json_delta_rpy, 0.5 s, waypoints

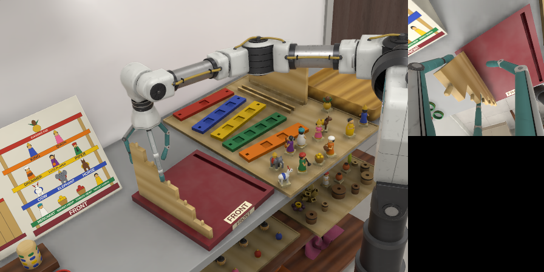R 688 32 151, 0 0 -100, -100 -9 -1, 111, tips 0 -68 199, 31 18 199, -66 48 199. Base. Camera 101 1021 1028, 31 -76 -57, -94 -32 -9

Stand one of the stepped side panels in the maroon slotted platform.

{"arm": {"position": {"x": -6.1, "y": 0.6, "z": 0.4}, "rotation": {"roll": 0.0, "pitch": 0.7, "yaw": 0.9}, "grip": 0.73, "thumb": {"thumb_x": 0.0, "thumb_y": -8.3, "thumb_z": -0.3}, "index": {"index_x": 12.7, "index_y": 7.1, "index_z": 0.0}, "middle": {"middle_x": -9.4, "middle_y": 1.1, "middle_z": -0.1}}, "base": {"forward": -0.1, "left": 0.0, "turn_left": 0.0}}
